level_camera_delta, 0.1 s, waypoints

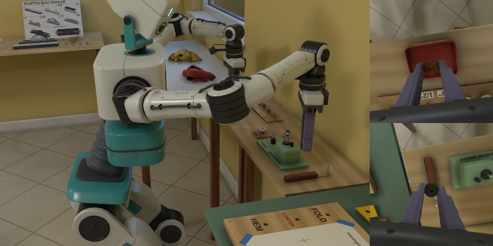R 323 535 1117, -1 100 0, 12 0 99, 25. L 178 586 1678, 0 100 0, -21 0 98, 31. Base. Camera 648, -1 38 92, 100 3 0

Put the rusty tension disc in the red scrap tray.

R501500500501500500475 L500516500500500500492 B500500500
